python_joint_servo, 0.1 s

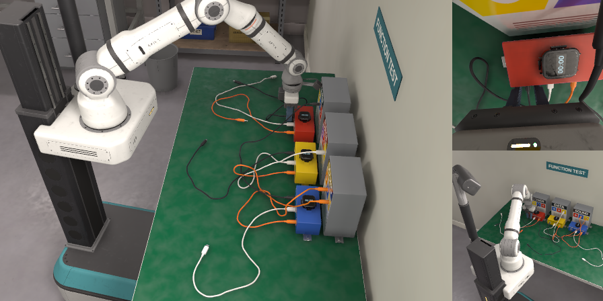R joints -28 58 79 0 43 20, 628 299 26, 0 0 -100, 13 -99 0, 25. Torso joints 540. Base. Camera 719 -1058 1090, -17 71 -68, 97 23 0
arm.servo_j([-0.485, 1.008, 1.374, -0.004, 0.755, 0.354])
arm.gripper.move(0.025)
torso.move(0.540)
base.move(0.000, 0.000, 0.000)

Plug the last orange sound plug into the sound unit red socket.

arm.servo_j([-0.484, 0.991, 1.385, -0.003, 0.761, 0.353])
